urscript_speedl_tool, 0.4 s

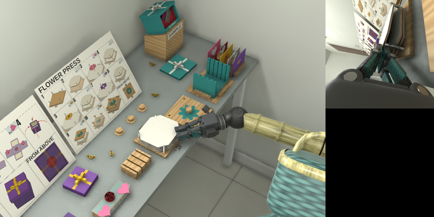R 66 1290 1116, -96 12 -24, 12 99 2, 3. Base. Camera 2143, 0 72 69, 100 0 0

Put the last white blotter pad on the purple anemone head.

speedl(in_tool([0.000, 0.003, -0.001, 0.00, 0.00, 0.00]), a=5)
rq_move(214)
set_base([0.000, 0.000, 0.000])
